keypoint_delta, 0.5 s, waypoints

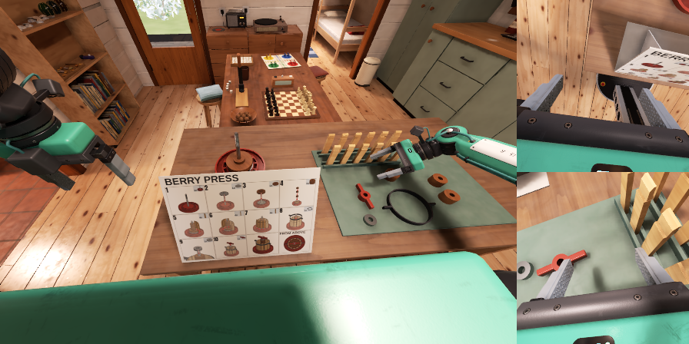R 464 514 432, -70 71 10, 12 -1 99, 90. L -320 281 197, 0 100 0, 100 0 9, 110. Base. Camera 617, 0 79 62, 100 0 0

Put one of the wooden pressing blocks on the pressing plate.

R632522505494501517514502513 L500500500 B500500500
